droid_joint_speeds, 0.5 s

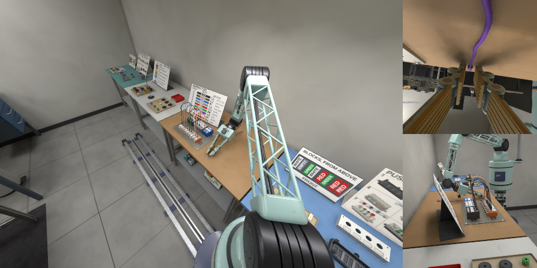R joints 27 74 85 33 82 12, 649 -112 24, -39 82 -42, -90 -43 0, 18. Torso joints 228. Base. Head -20 44. Camera 57 182 861, 67 -25 -70, -34 -94 0

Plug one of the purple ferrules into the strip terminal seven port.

[0.00, 0.00, 0.00, 0.00, 0.00, 0.00, 1.00, 0.000, 0.000, 0.000, 0.000, 0.00, 0.00]
